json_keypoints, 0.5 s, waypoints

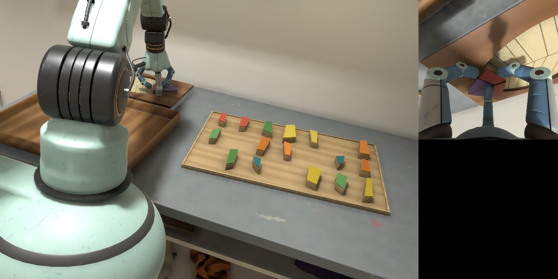R 592 175 39, 17 2 -99, 81 57 15, 37, tips 0 -27 132, 23 13 133, -23 13 133. Base. Camera -524 -368 600, 82 25 -51, 35 -93 10
{"arm": {"points": [571.9, 173.2, 157.2, 569.1, 159.2, 34.8, 614.9, 191.3, 43.1], "thumb": [0.0, -26.5, 132.3], "index": [23.1, 12.7, 132.7], "middle": [-22.6, 12.7, 132.5]}, "base": [0.0, 0.0, 0.000]}

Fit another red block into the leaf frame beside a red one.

{"arm": {"points": [568.8, 153.1, 187.9, 560.6, 136.6, 65.0, 614.5, 171.9, 73.8], "thumb": [0.0, -30.5, 132.3], "index": [26.1, 15.7, 132.8], "middle": [-26.6, 15.7, 132.6]}}
